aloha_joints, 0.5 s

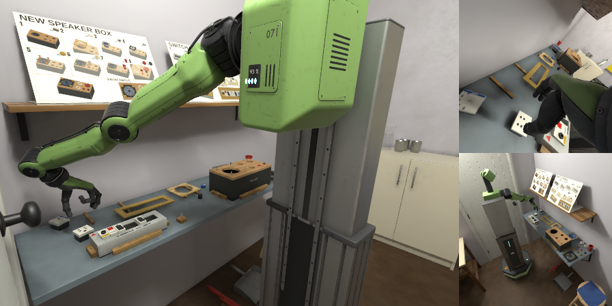R joints 40 38 20 -92 129, 365 -591 866, 0 0 -100, -95 -31 0, 61, tips 15 9 124, 23 85 125, 6 85 125, -10 40 66. Torso joints 827. Base. Camera 441 299 1271, -61 -75 -25, -78 63 3
[0.701, 0.656, 0.348, -1.614, 2.254, 0.64, 0.015, 0.009, 0.124, 0.023, 0.085, 0.125, 0.006, 0.085, 0.125, -0.010, 0.040, 0.066, 0.827, 0.000, 0.000, 0.000]

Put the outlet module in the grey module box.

[0.684, 0.632, 0.366, -1.610, 2.268, 0.64, 0.015, 0.008, 0.124, 0.023, 0.085, 0.125, 0.006, 0.085, 0.126, -0.010, 0.040, 0.066, 0.827, 0.000, 0.000, -0.001]
